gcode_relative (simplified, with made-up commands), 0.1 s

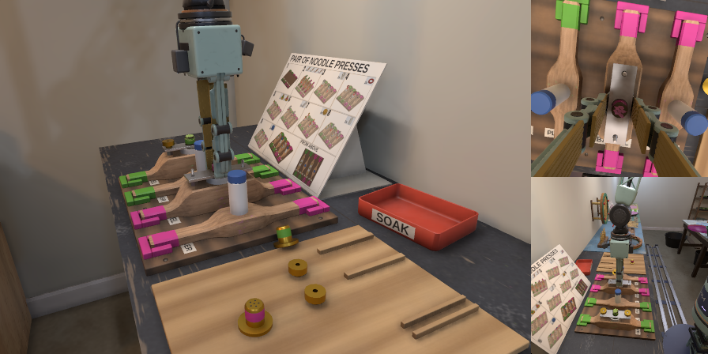R 599 -34 91, 0 0 -100, 1 -100 0, 41. Camera 398 -697 329, 38 85 -37, 90 -42 -3

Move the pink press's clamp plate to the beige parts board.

G91 G1 X-0.3 Y-0.1 Z0.5 A0.0 B0.0 C0.0 S25.0
